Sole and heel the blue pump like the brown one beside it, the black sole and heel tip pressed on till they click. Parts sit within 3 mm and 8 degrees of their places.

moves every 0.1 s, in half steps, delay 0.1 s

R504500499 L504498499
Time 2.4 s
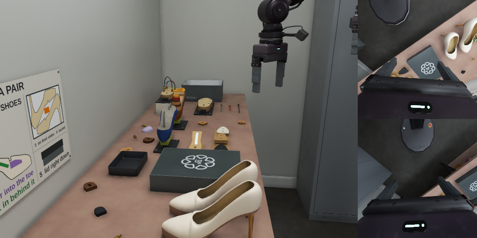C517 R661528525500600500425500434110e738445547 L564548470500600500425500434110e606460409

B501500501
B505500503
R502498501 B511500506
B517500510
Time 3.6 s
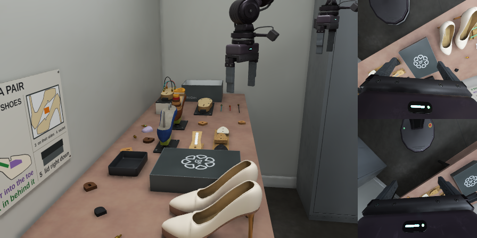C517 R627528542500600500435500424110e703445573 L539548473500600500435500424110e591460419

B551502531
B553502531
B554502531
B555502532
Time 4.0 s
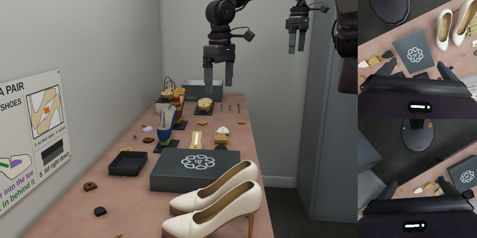C517 R606528550500600500442500418110e676444589 L524548474500600500442500419110e579461425

B555502533
B555502532
B553502531
B552502531
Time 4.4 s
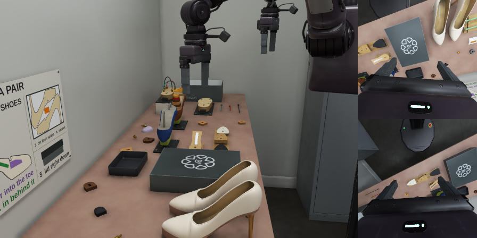C517 R578528558500600500452500413110e646444602 L504548473500600500451500413110e567461429

B550502530
B547502528
B544502526
B541501524
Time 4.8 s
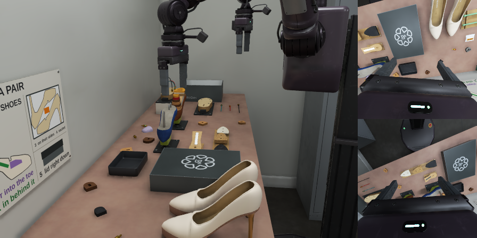C517 R558528561500600500458500409110e620445612 L491548471500600500458500409110e555461432

B538501522
B533501519
B528501516
B523500514
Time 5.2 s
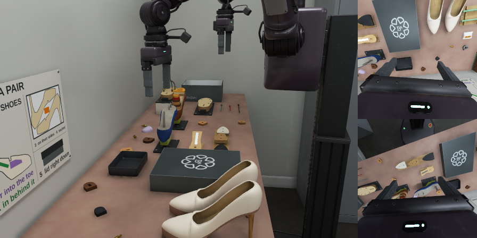C517 R540528562500600500464500407110e600445617 L480548468500600500464500407110e547461434

B519500511
B514500508
B508500505
hold
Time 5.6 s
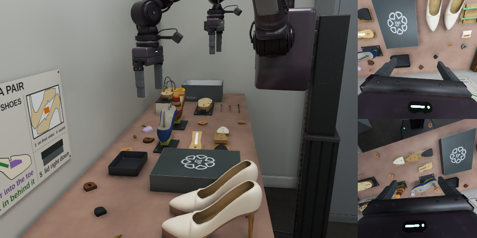C517 R535528563500600500466500406110e592445619 L476548467500600500466500406110e544461435

hold
hold
hold
L500500500
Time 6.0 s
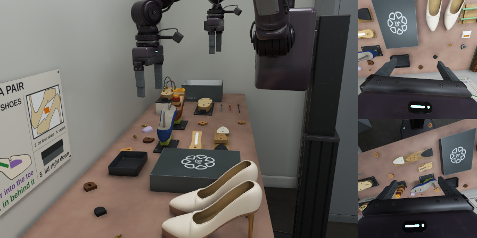C517 R536528562500600500466500406110e592445619 L477547467500600500466500406110e544460435

L499500496502498501500
L503500491506496502500
L506502487508494503500
L508504484508492501500
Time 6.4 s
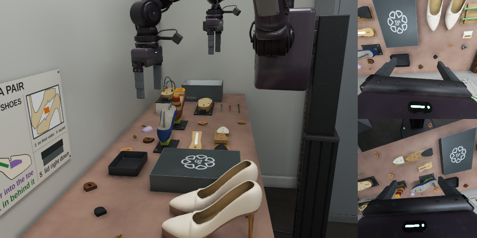C517 R535528563500600500466500406110e592445619 L477548465499600503469503405110e546463432

L508506484510492501500
L506508483512492502500
L507512485515492501500
L508518488517492499500
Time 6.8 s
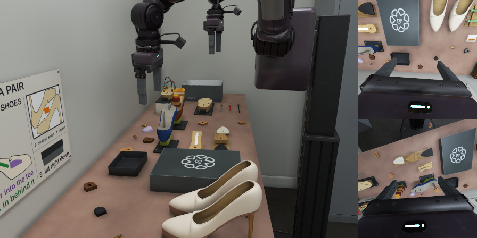C517 R535528563500600500466500406110e592445619 L478551461498599515475514404110e549468425

L509522491519492500500
L511526497519492500500e514550465
L510530508521494501500e506556468
L509534518522498499500e502562469
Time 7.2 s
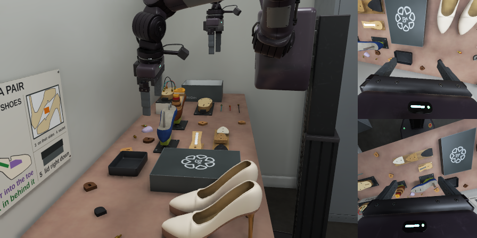C517 R535528562500600500466500406110e592445619 L479557460497596528480527406110e553479418

L508536528522500497500e494566473
L508538540524502497500e491572476
L508538551524506497500e487572481
L508536564524510497500e479572487
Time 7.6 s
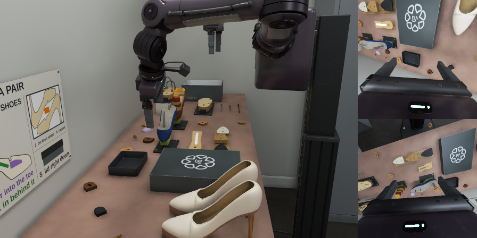C517 R535528562500600500466500406110e592445619 L480565469500589545479544413110e551494412

L508532577522512497500e468572494
L508528589522516499500e458570505
L510524596520520498500e449564513
L511516601517524499500
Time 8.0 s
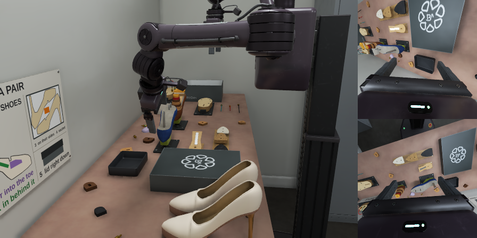C517 R535528563500600500466500406110e592445619 L482573490510580560468559426110e543509413

L515512602512526502500e443546525
L519506601509528503500e439534532
L519500601507530504500e432520540
L523500594502532507500e430510546
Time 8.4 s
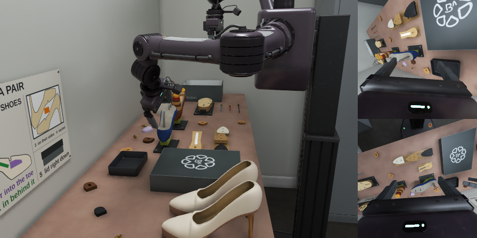C517 R535528563500600500466500406110e592445619 L484574510520576562454563438110e529516420

L524496586499532510500e431502549
L525496578497532509500e436488553
L522496566492532512500e439474556
Re496500499 L520496553489530515500e448464556
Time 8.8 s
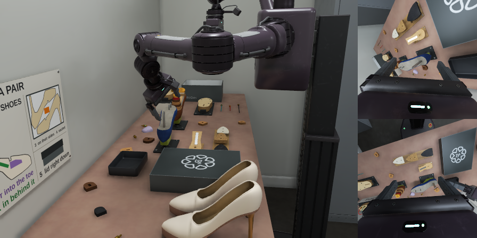C517 R535528563500600500466500406110e592445619 L489574528529581551432555451110e515514431

L518496542486528516500e453458552
L511496531484526516500e460452558
L506498521484524518500e468448557
L500496513481522519500e475446551
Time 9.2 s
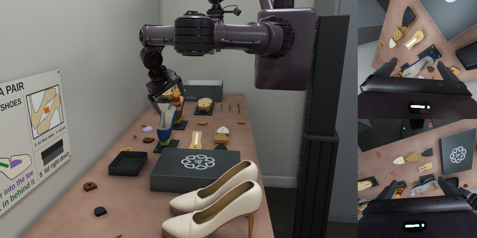C517 R535528563500600500466500406110e592444619 L491574534527590535417540460110e507503443

L494496504481518519500e482446547
L488494498481516519500e489442547
L484492491481514519500e494444544
L483492488481512519500e499446540
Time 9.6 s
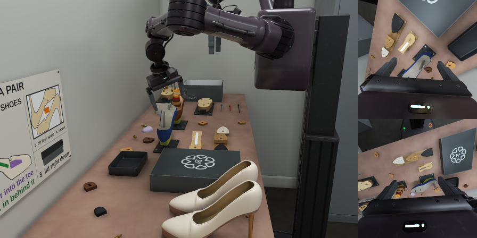C517 R535528563500600500466500406110e592444619 L487573533516597518409522466110e504491452

L482490485482510517500e503450537
L480488483484508516500e504456533
L480488483487506515500e506462527
L482488484487504513500e506468525
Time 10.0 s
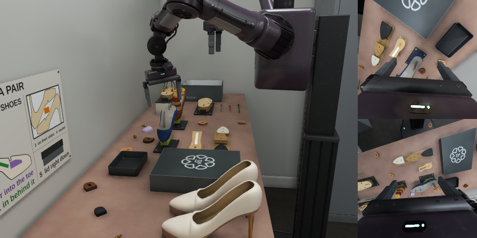C517 R535528563500600500466500406110e592444619 L483571530507599507405509469110e506481458

L485488487488502511500e506474521
L489490490491502508500e505478516
L492492493494502506500e504484512
L497494495e502492507
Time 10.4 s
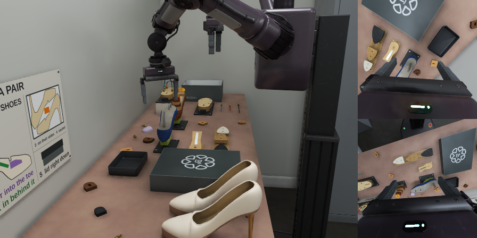C517 R535528563500600500466500406110e592445619 L480569527501600500404501470110e507476462

L501496498
hold
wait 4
L504498501
hold
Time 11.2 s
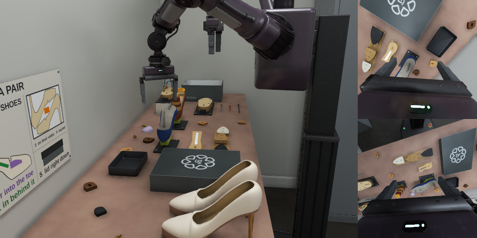C517 R535528563500600500466500406110e592445619 L480568527500600500404500470110e507476462

L504498501
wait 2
R507504517500506500500 L516514495500502500460
R513512538500514500500e502516532 L532536492500506500500
R518530561500530500500e496532558 L564560498500514500500
R521546577500548500500e490548575 L594578508499524502500
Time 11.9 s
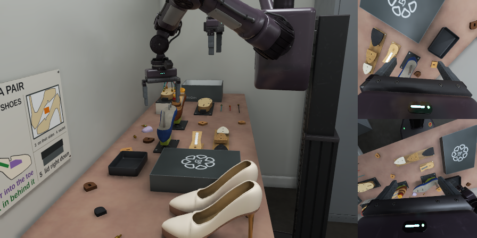C517 R537530568500600500459500409110e592448626 L484574526500600500403500474110e506479460

R522554579500558500500e497550571 L608582523499532502500
R520556574500562500500 L609580539500536500500
R520558568502564501500 L601580551500536500500
R519558563502566501500 L588582559500532500500e470540608
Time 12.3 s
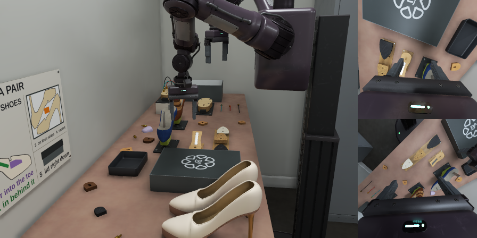C517 R541544587500600500419500441110e594459640 L510595534499600499400499502070e500486473

R516560558500566500500 L553576562503526499500e481542601
R515564556500564500500 L517566556503520499500
R513570551502562501500 L495546540500510500500
R513574544502560501500e501540530 L487524521500504500500
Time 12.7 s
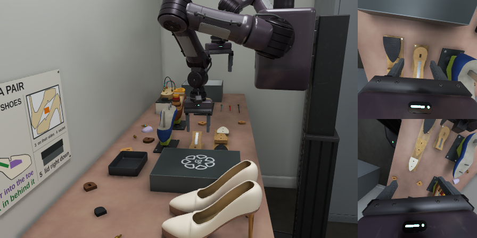C517 R544557598500600499402500481110e596469650 L517609546500600500401500516070e497494491

R511572531502550501500 L492508506
R509564518502536501500e484540522
R506546508500520500500e485538518
R503528503500508500500e488526511 L499498497
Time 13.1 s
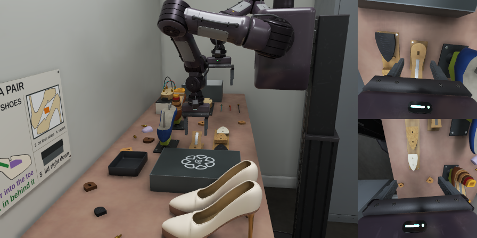C517 R545572605500600500401500515110e594477655 L515611547500600500402500517070e497495492

R502512501
R501502498
hold
hold
hold
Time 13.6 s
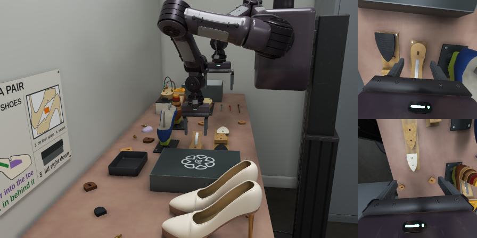C517 R545575606500600500401500516110e594479655 L515610547500600500402500517070e497495492

hold
R501498496 L499500496
hold
R501498496
R501498496
hold
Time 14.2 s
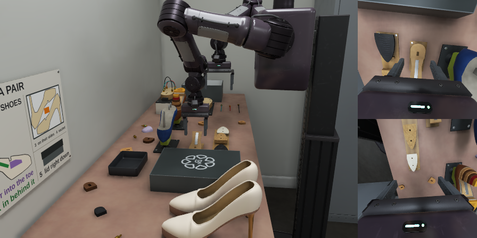C517 R545575605500600500401500516110e593479655 L514611547500600500402500517070e497495491

L503502499
L501514498
L501530498
L500546500e491548501
L500556500e491560501
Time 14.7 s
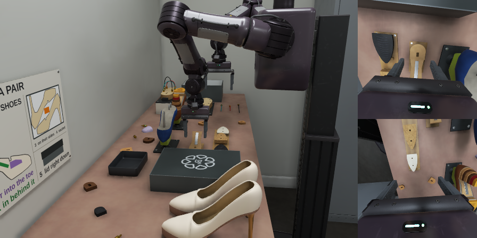C517 R545575605500600500401500516110e593479655 L514615547500600500402500517070e496501492

L501548498e494558498
L501534496e496546492
L501520496e498528493
L503510499
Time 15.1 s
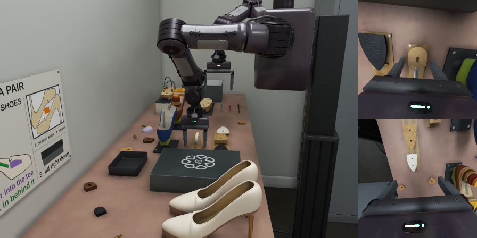C517 R545575605500600500401500516110e593479655 L514625547500600500402500517070e495511492

hold
hold
L501500498
hold
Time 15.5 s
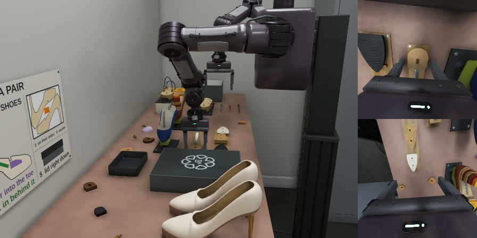C517 R545575605500600500401500516110e593479655 L514626547500600500402500517070e495511492

L501498498500500500472
hold
hold
hold
hold
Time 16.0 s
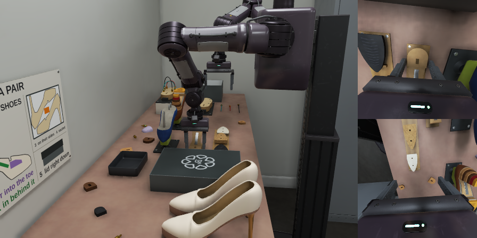C517 R545575605500600500401500516110e593479655 L514626547500600500402500517051e495511492

hold
L503498497
L503486497
L501466498
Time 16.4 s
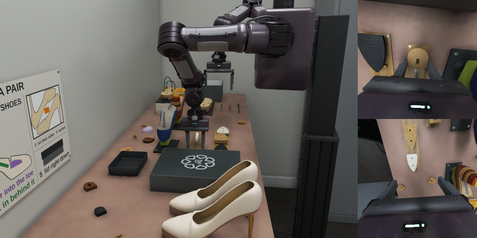C517 R545575605500600500401500516110e593479655 L514625547500600500402500517051e495511491

L498438499
L496412499
L490390499e507430473
L483376501e512422470
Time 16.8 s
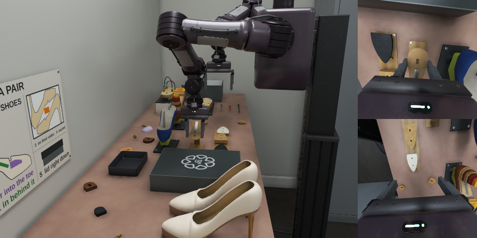C517 R545575605500600500401500516110e593479655 L513607548500600500402500517051e496499486

L468374502500498500500e516428465
L448382504e518438470
L421406510e516454484
R501498498 L403434514e510470501
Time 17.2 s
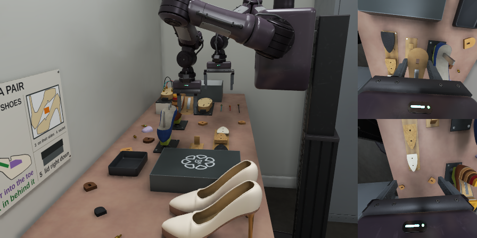C517 R545575605500600500401500516110e593479655 L501582549500600500401500516051e499485480

L403472512500498500500e503490516
L415504510
L443518506
L472516501
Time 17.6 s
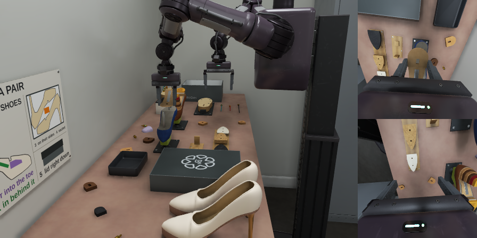C517 R545575605500600500401500516110e593479655 L483580552501600500401501516051e499485483

L492510497
hold
hold
hold
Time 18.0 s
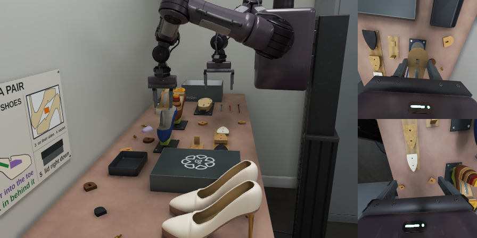C517 R545574605500600500401500516110e593479655 L482581552500600500401500516051e499486483

L502508501
L504514501
L504516501
L503516499
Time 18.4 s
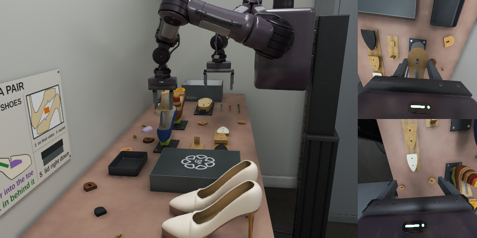C517 R545575605500600500401500516110e593479655 L482585552500600500401500516051e498488484

L503514499
L503512499
L501520498
L501530498
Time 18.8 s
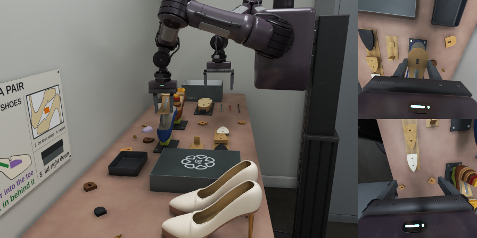C517 R545575605500600500401500516110e593479655 L482588552500600500401500516051e498490485

L503540499
L503548499
L501550498e495524515
L501542498
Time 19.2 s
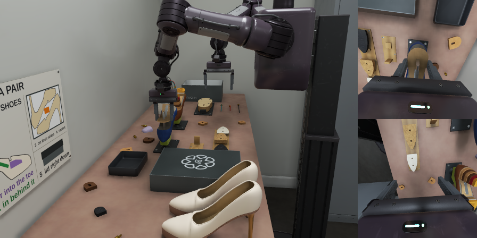C517 R545575605500600500401500516110e593479655 L482600552500600500401500516051e496495487

L503526499
L503512497
L501502498
hold
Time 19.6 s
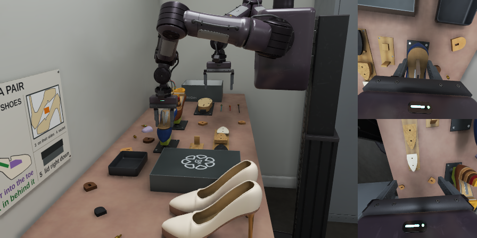C517 R545575605500600500401500516110e593479655 L482602552500600500401500516051e496497488

hold
R501498498500500500466 L503498499500502500517
hold
hold
hold
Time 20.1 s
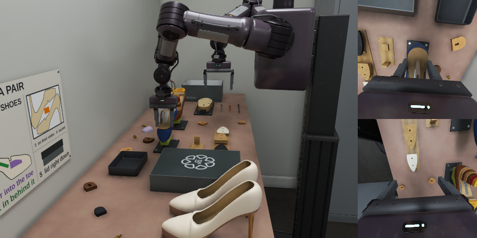C517 R545574605500600500401500516110e593479655 L482602552500600500401500517051e496497488

hold
hold
L501498496
hold
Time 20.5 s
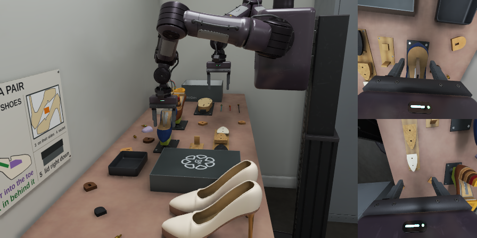C517 R545574605500600500401500516076e593479655 L482602552500600500401500517068e496497488

R503502497
R503518491 L501484498
R503536480e464520501 L501468498
R501550446e423526489 L503446499
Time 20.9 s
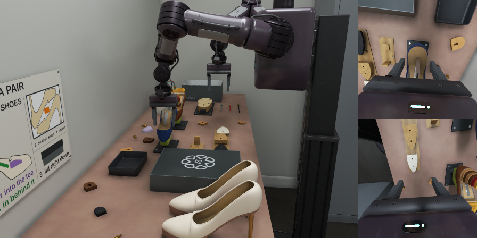C517 R545580602500600500401500517076e590481655 L482597552500600500401500517068e496495487

R500560411e384518463 L501428496
R499560388e363512436 L497418497
R499556382499502502500 L487422494498506499500
R501558384 L449446489493526502500
